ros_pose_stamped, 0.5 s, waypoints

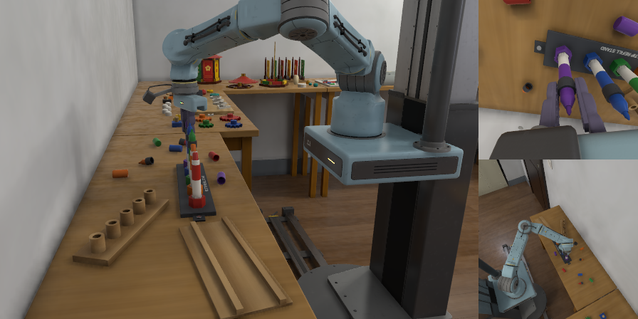R 553 52 116, -1 0 -100, -42 91 0, 20. Base. Camera 595 1098 361, -16 -94 -30, -99 17 0
pose: {position: {x: 0.5534, y: 0.0520, z: 0.1163}, orientation: {x: 0.215, y: -0.977, z: -0.001, w: 0.003}}
gripper: {position: 0.0200}
base: {forward: 0.0000, left: 0.0000, turn_left: 0.000}

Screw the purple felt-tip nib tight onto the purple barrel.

pose: {position: {x: 0.5436, y: 0.0531, z: 0.1152}, orientation: {x: -0.281, y: -0.960, z: 0.000, w: 0.002}}
gripper: {position: 0.0001}
